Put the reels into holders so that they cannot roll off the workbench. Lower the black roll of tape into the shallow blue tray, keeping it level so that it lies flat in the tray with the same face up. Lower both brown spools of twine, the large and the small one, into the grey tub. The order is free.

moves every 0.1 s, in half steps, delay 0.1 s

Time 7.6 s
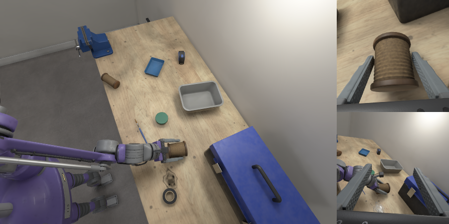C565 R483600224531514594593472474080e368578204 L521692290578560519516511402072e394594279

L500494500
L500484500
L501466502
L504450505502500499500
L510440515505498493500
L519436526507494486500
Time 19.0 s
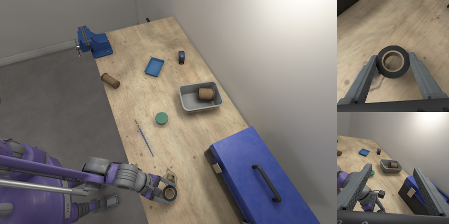C565 R483600224531514594593472474080e368578204 L510689246566571477467500406059e386589273

L491476590499492498500
L488484603500490500500
L488488608500490500500
L488488608500490500500
L488490608500490500500
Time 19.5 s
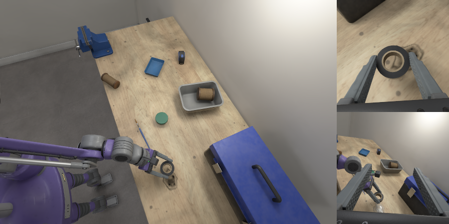C565 R483600224531514594593472474080e368578204 L506684273568571482475499403059e380585280

L488490608503488500500
L489490610503488500500
L488490608500488500500
L486492609500488500500
L486494609500490500500
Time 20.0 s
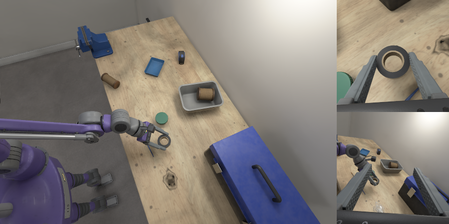C565 R483600224531514594593472474080e368578204 L503681303570571490486500401059e377585286

L489494610500490500500
L489494610500488500500
L488496608502488499500
L488498608502490499500
L486498609500490500500
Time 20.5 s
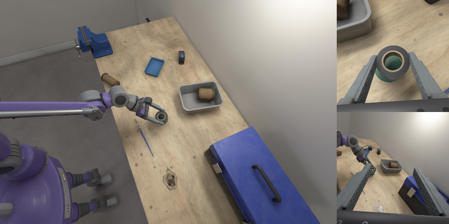C565 R483600224531514594593472474080e368578204 L499680333571570496495500400059e377586293

L486498609500490500500
L489500610500490500500
L488500608501492502500
L488502608501492502500
L486502609502492499500
